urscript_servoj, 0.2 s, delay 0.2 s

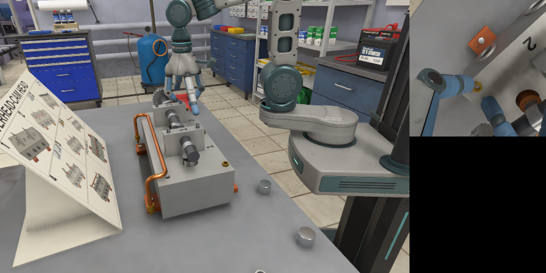R joints 15 -15 -5 116 -1 68 -21, 515 -36 127, 0 0 -100, 93 38 0, 19, tips 0 -19 158, 124 0 138, 0 19 157, -124 0 138. Torso joints 544. Base. Camera 386 738 413, 8 -88 -47, -100 -8 -3
servoj([0.2556, -0.2681, -0.0826, 2.0289, -0.0117, 1.1931, -0.3649])
rq_move(224)
set_thumb([0.000, -0.019, 0.158])
set_index([0.124, 0.000, 0.138])
set_middle([0.000, 0.019, 0.157])
set_ring([-0.124, 0.000, 0.138])
set_torso([0.544])
set_base([0.000, 0.000, 0.0000])

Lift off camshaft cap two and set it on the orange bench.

servoj([0.2476, -0.2524, -0.1166, 1.8674, -0.0241, 1.3894, -0.3597])
rq_move(225)
